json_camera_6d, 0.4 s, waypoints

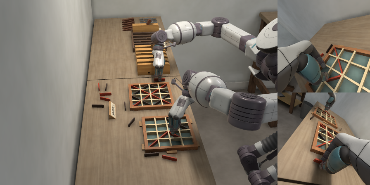R 130 -91 2081, 1 87 49, -16 49 -86, 0, tips 21 46 153, 25 68 155, 9 54 84. L 174 175 1603, -4 87 49, 49 -42 77, 8, tips 22 -37 153, 24 -76 155, 9 -54 92. Base. Camera 1109, -2 -83 -55
{"right": {"position": [0.130, -0.091, 2.081], "rotation": [0.987, 0.076, -0.145, -0.163, 0.488, -0.857], "gripper": 0.000, "thumb": [0.021, 0.046, 0.153], "index": [0.025, 0.068, 0.155], "middle": [0.009, 0.054, 0.084]}, "left": {"position": [0.174, 0.175, 1.603], "rotation": [-0.872, -0.269, 0.408, 0.488, -0.416, 0.767], "gripper": 0.008, "thumb": [0.022, -0.037, 0.153], "index": [0.024, -0.076, 0.155], "middle": [0.009, -0.054, 0.092]}, "base": [0.000, 0.000, 0.000]}

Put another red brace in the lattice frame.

{"right": {"position": [0.139, -0.104, 2.019], "rotation": [0.997, 0.020, -0.079, -0.078, 0.492, -0.867], "gripper": 0.000, "thumb": [0.022, 0.053, 0.151], "index": [0.025, 0.062, 0.153], "middle": [0.009, 0.054, 0.084]}, "left": {"position": [0.163, 0.217, 1.536], "rotation": [-0.943, -0.177, 0.283, 0.333, -0.457, 0.825], "gripper": 0.005, "thumb": [0.021, -0.039, 0.153], "index": [0.023, -0.076, 0.154], "middle": [0.009, -0.054, 0.093]}, "base": [0.000, 0.000, 0.000]}
